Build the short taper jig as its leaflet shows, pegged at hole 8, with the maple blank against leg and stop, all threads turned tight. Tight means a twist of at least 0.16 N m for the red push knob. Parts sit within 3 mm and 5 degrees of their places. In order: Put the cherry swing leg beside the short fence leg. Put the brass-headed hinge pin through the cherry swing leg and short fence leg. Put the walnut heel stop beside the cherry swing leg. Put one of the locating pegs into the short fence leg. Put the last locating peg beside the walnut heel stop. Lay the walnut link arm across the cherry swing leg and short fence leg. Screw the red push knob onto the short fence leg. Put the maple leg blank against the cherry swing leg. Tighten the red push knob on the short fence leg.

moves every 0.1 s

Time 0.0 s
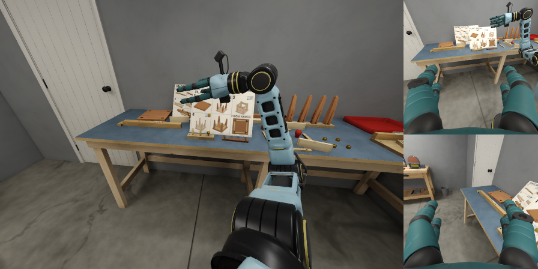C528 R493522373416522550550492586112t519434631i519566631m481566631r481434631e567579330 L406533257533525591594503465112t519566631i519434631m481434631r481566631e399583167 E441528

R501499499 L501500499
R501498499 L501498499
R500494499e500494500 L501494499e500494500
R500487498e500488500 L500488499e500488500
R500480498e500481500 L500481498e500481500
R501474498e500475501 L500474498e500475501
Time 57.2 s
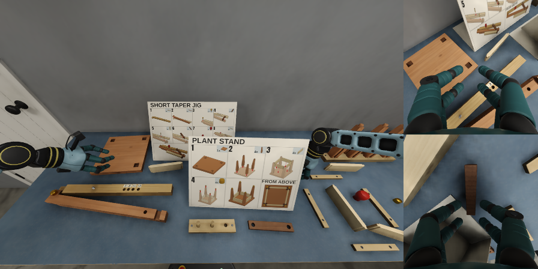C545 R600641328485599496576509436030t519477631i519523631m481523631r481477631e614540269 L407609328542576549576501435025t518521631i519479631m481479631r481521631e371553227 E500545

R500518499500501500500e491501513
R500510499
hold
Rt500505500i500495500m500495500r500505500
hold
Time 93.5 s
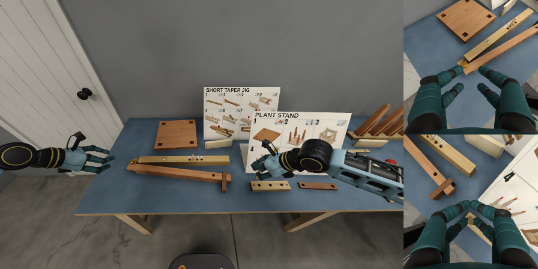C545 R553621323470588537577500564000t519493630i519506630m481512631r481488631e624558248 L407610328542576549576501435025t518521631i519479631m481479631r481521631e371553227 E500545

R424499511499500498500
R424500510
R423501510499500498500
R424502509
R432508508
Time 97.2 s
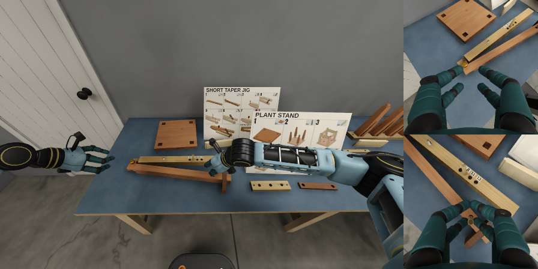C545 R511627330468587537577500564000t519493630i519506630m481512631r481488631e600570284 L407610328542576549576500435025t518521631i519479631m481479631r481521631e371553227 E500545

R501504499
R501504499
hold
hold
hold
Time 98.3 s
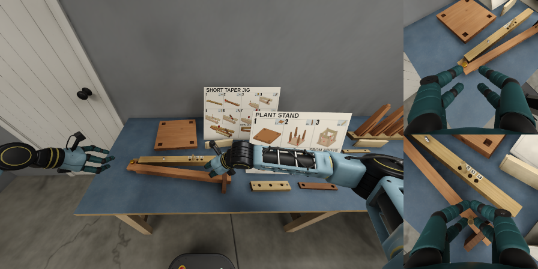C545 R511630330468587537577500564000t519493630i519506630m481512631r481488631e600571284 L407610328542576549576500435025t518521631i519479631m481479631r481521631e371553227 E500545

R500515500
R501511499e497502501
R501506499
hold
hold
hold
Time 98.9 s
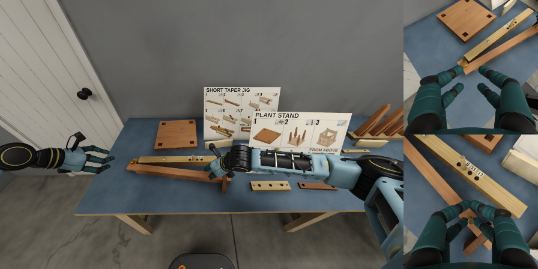C545 R511634330468587537577500564000t519493630i519506630m481512631r481488631e599572284 L407610328542576549576500435025t518521631i519479631m481479631r481521631e371553227 E500545

Rm500494498
Rt500498500i500501500m500497499r500502499
Rt500492501i500508501m500503500r500497500
Rt500489501i500513501m500507500r500493500
Rt500490501m500508500r500493500
Rt500495500m500505500r500495500
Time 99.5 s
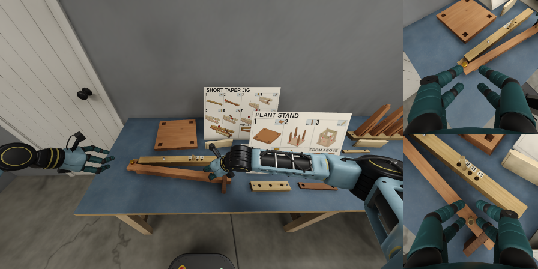C545 R511634330468587537577500564020t519481631i519518631m481518631r481481631e599572284 L407610328542576549576500435025t518521631i519479631m481479631r481521631e371553227 E500545

Rr500498500
hold
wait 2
R501486499
R503473499500500499500t500494500i500506500m500506500r500495500
R516465498499498498500t500491500i500509500m500509500r500491500
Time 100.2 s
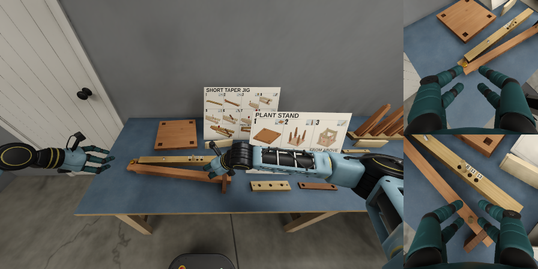C545 R511629330469587537577500564028t519478631i519522631m481522631r481478631e600571284 L407610328542576549576500435025t518521631i519479631m481479631r481521631e371553226 E500545

R532467496498495497500
R551477494496492496500
R564489493495489496500
R572499492494487495500t500499500e538481458
R575505492494486494500
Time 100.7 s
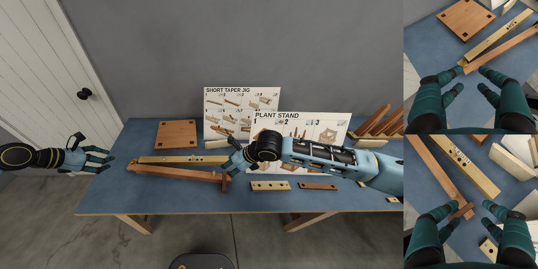C545 R532623328469591529568500573040t519472631i519528631m481528631r481472631e612564273 L407610328542576549576500435025t518521631i519479631m481479631r481521631e371553227 E500545

R576508493494486493500
R576510492494485492500
R576510492494485491500
R577510492494484491500
R577510492494484490500
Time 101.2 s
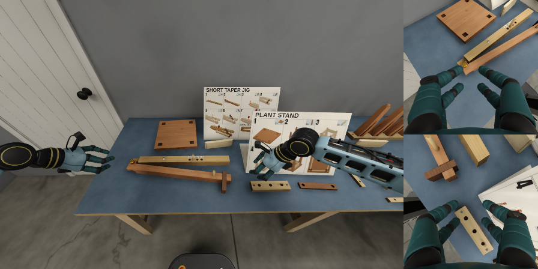C545 R561626324475595516552499585041t519471631i519528631m481528631r481471631e621559258 L407610328542576549576500435025t518521631i519479631m481479631r481521631e371553227 E500545

R577510492495483490500
R576511491495483490500
R576511491495484490500
R576511491496484490500
R577510491497484489500
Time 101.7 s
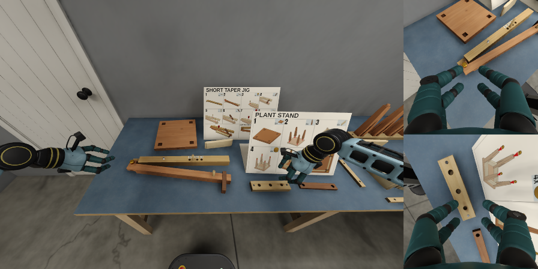C545 R590631321484599506532499595041t519471631i519528631m481528631r481471631e624557248 L407610328542576549576501435025t518521631i519479631m481479631r481521631e371553227 E500545

R577510491497485490500
R577510490498486490500
R576511491498487490500
R575513491499487491500
R566517491499489492500
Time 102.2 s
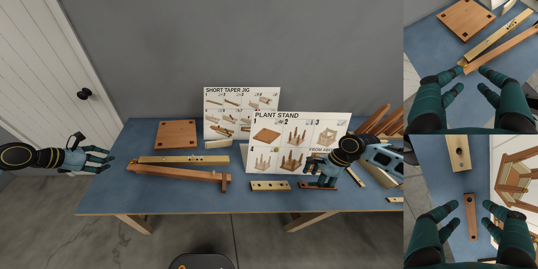C545 R619635318495600502513499599041t519471631i519528631m481528631r481471631e624557244 L407610328542576549576501435025t518521631i519479631m481479631r481521631e370553227 E500545

R555519492499491493500
R536516494
hold
R509504498
hold
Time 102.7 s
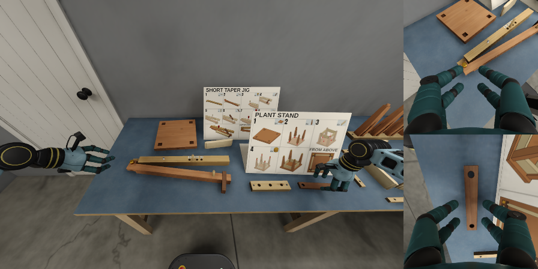C545 R631640316500600500507500600041t519471631i519528631m481528631r481471631e624558244 L407610328542576549576501435025t518521631i519479631m481479631r481521631e370553227 E500545

R501500499
hold
R500501499
R500510500500499500500
R500520500
R500528500
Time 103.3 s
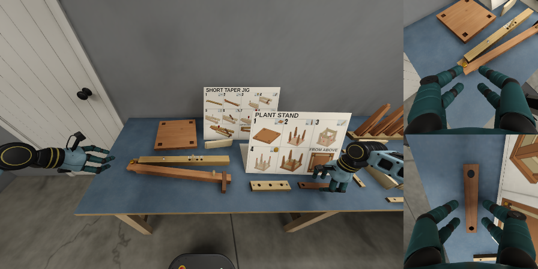C545 R631644316500600500507500600041t519471631i519528631m481528631r481471631e624558245 L407610328542576549576501435025t518521631i519479631m481479631r481521631e370553227 E500545

R500529500e497507513
R500522500e497504510
Re498502506
R500505499
hold
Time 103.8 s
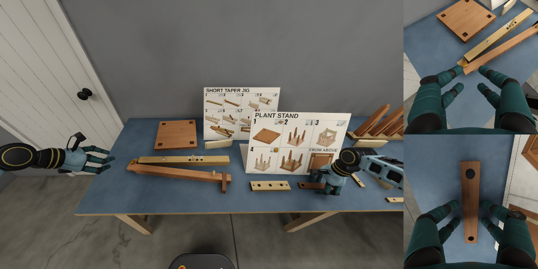C545 R631650317500600500506500600040t519472631i519528631m481528631r481472631e624561249 L407610328542576549576501435025t518521631i519479631m481479631r481521631e371553227 E500545

hold
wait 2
R499501499m500501500
R499500499t500505500i500495500m500495500r500505500
hold
Rt500505500i500495500m500495500r500505500
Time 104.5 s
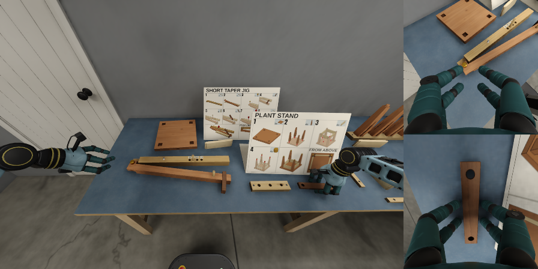C545 R631650317500600500506500600034t519475631i519525631m481525631r481475631e623560249 L407610328542576549576501435025t518521631i519479631m481479631r481521631e370553227 E500545

R500500499t500505500i500495500m500495500r500505500
Rt500505500i500495500m500495500r500505500
Rt500505500i500495500m500495500r500505500
Rt500505500i500495500m500494500r500505500
R500500499t500503499i500494498m500494498r500505498
Rt500510496i500484494m500484494r500515494
Rt500516493i500474488m500474488r500525489
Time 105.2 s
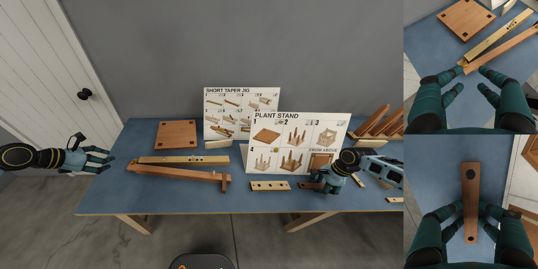C545 R631650316500600500506499600023t519481631i519520631m481520631r481481631e623560248 L407610328542576549576501435025t518521631i519479631m481479631r481521631e370553227 E500545

Rt500517493i500473487m500473487r500527488
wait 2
R500494499i500474488
R498486499
R490472501500502500500
R478461503500504500500
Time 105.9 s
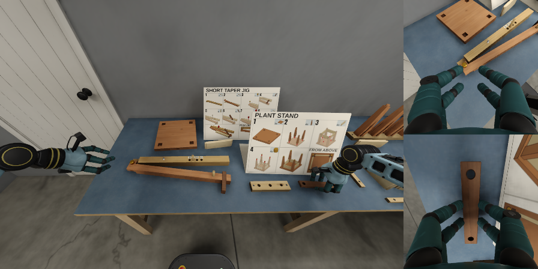C545 R629645317500600500507500600022t519481630i519519631m481519631r481481631e624559247 L407610328542576549576501435025t518521631i519479631m481479631r481521631e370553227 E500545

R460460505500506500500
R445464508500508500500
R434473509499509500500
R428480510499510500500
R426486510500511500500e494502525
